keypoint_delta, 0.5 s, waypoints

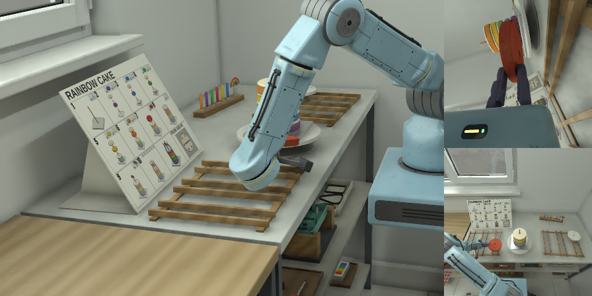R 86 481 1441, 24 13 96, -5 99 -12, 18. Base. Camera 570, -2 31 95, 100 5 0

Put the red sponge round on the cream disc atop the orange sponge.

R536370630472466501475458512
